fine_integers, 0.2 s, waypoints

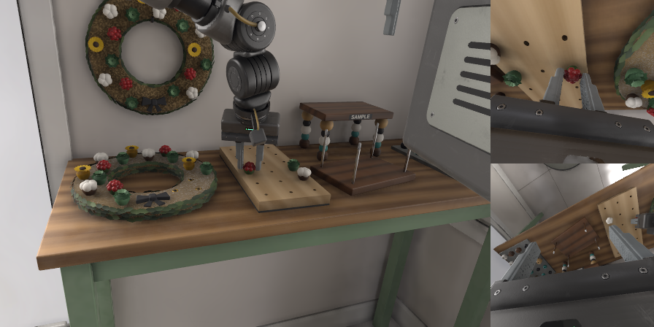R 457 -14 334, 0 0 -100, 0 100 0, 110. L 581 241 49, 34 -6 -94, 17 98 0, 27. Camera -120 323 328, 92 -10 -37, -8 -100 5
45673,-1447,33411,1,-31415,10,11000,58088,24150,4935,2449,27838,-430,2737

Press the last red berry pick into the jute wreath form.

45669,-1434,33412,4,-31420,13,11000,57983,24450,7609,2446,27833,-428,1861
